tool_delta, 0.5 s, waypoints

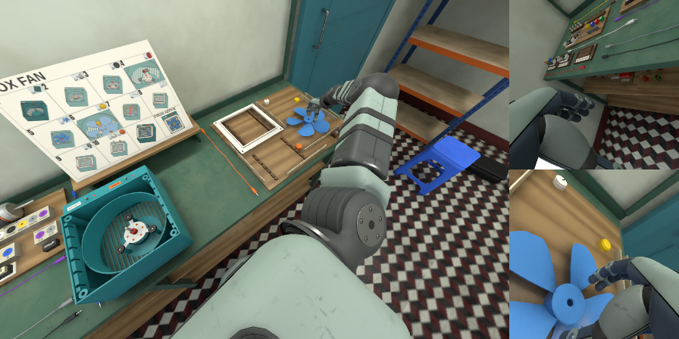R 281 578 689, -1 100 1, -19 -1 98, 62, tips 13 2 105, 20 76 105, 6 77 105, -8 34 55. L -493 469 -403, 0 100 0, 100 0 6, 81, tips 13 10 103, 18 -89 104, 3 -89 105, -11 -90 102. Base. Head -43 57. Camera 639, 0 84 54, 100 0 0

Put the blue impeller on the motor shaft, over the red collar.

R502501524500499500499t500500500i500500500m500500500r500500500 L500500500500500500500 B500500500
